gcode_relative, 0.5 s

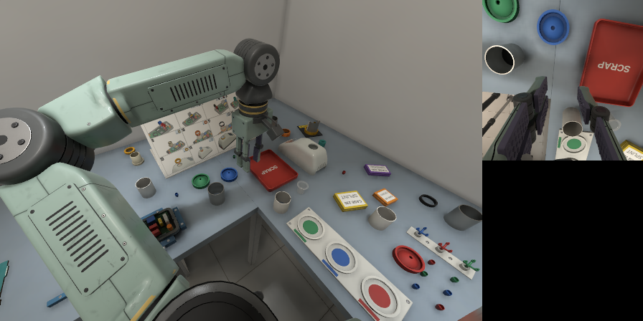R 576 -171 124, -1 1 -100, 37 -93 -1, 38. Base. Camera 235 -27 467, 69 -24 -68, -32 -95 0

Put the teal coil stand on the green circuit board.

G91 G1 X37.7 Y-127.7 Z11.2 A-0.5 B0.1 C2.3 S37.5
